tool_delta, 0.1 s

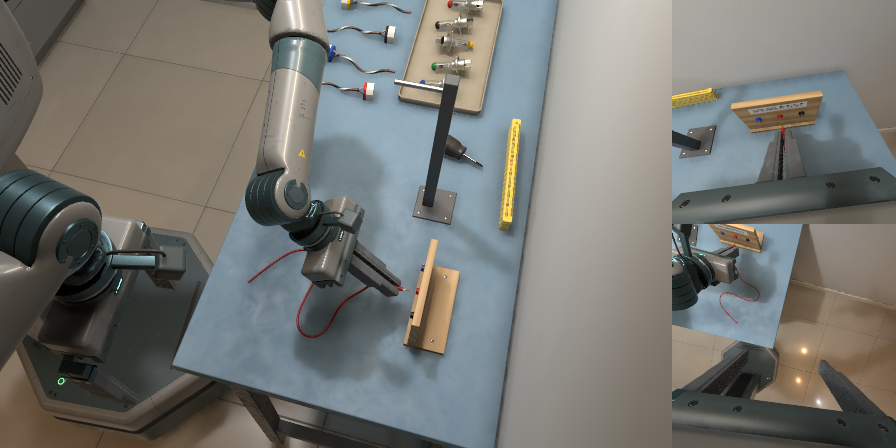R -239 642 223, 0 100 0, -18 0 -98, 128. L 60 874 383, 62 77 -17, -27 0 -96, 5. Camera 931, -3 87 50, 100 3 0

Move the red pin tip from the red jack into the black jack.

R501500500 L497518498500500500495
